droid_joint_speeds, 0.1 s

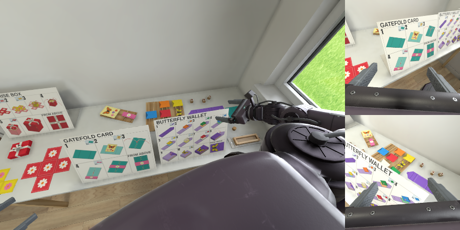R joints 72 128 -115 123 -3 11 -124, 341 -467 1083, 76 17 -62, 32 -94 14, 110. L joints 13 101 -71 99 17 45 -117, 382 404 1046, 50 -70 -50, -80 -60 4, 110. Torso joints 901. Base. Camera 115 -37 1603, 51 -30 -81, -50 -86 0

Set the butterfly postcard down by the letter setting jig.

[0.00, -0.29, 0.17, 0.35, -0.23, -0.36, 0.30, 0.00, 0.00, 0.02, 0.00, 0.01, 0.00, 0.00, 0.01, 0.00, -0.005, 0.000, 0.000, 0.00]
